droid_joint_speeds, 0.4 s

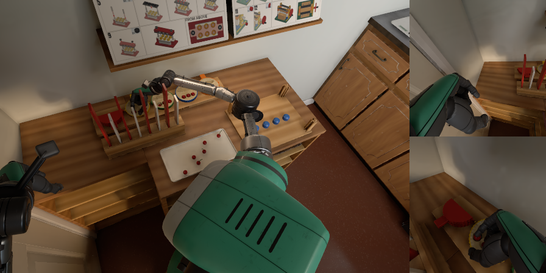R joints 95 64 -80 80 103 -50 29, 657 -303 62, -2 57 -82, 99 -11 -10, 12, tips 15 27 124, 15 67 125, 7 42 72, -10 41 64, -22 40 58. L joints 132 44 -64 94 93 -99 60, 499 127 402, 0 -29 -96, -100 0 0, 23, tips 14 -20 124, 15 -73 125, 6 -43 74, -10 -40 66, -22 -39 59. Torso joints 153. Base. Camera 151 129 923, 18 -48 -86, -87 -49 9

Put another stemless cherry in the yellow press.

[-0.09, 0.40, 0.18, 0.15, 0.38, -0.22, -0.52, 0.86, 0.000, 0.000, 0.000, 0.000, 0.000, 0.000, 0.000, 0.002, 0.003, 0.000, -0.003, 0.002, 0.000, -0.001, 0.003, 0.00, 0.00, 0.00, 0.00, 0.00, 0.00, 0.00, 0.76, 0.000, 0.000, 0.000, 0.000, 0.000, 0.000, 0.000, 0.000, 0.000, 0.000, 0.000, 0.000, 0.000, 0.000, 0.000, 0.000, 0.000, 0.000, 0.000]
